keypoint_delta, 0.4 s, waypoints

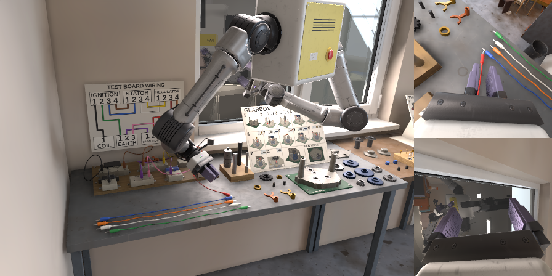R 165 226 1446, -75 -48 46, 10 -76 -64, 94. L 39 587 1151, 71 54 -46, -55 1 -84, 17. Base. Camera 1411, 1 35 94, 100 -3 0

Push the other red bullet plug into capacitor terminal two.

R500500500 L508503494499501500500501500 B500500500
